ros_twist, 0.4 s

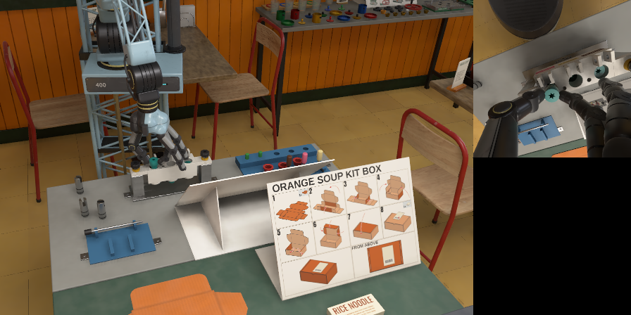R 517 139 928, 0 3 -100, 16 99 3, 23, tips 0 -25 175, 30 94 176, 0 22 178, -30 95 176. Base. Camera 1815 248 1786, -83 10 -55, 9 100 3

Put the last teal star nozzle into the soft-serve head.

twist: {linear: {x: -0.002, y: 0.000, z: -0.004}, angular: {x: 0.00, y: 0.02, z: 0.00}}
gripper: {position: 0.008}
thumb: {thumb_x: 0.000, thumb_y: 0.000, thumb_z: 0.000}
index: {index_x: 0.000, index_y: 0.000, index_z: 0.000}
middle: {middle_x: 0.000, middle_y: 0.000, middle_z: 0.000}
ring: {ring_x: 0.000, ring_y: 0.000, ring_z: 0.000}
cmd_vel: {linear: {x: 0.000, y: 0.000}, angular: {z: 0.000}}
